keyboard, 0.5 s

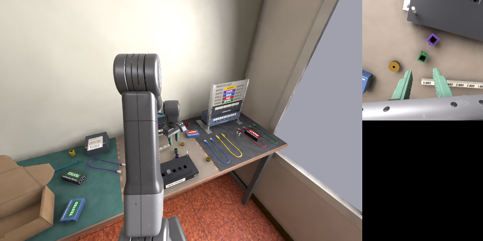R -42 582 624, 0 100 0, -73 0 -68, 37. Base. Camera 665, 0 57 82, 100 0 0

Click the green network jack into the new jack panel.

> d7 f20 s9 q41 x3
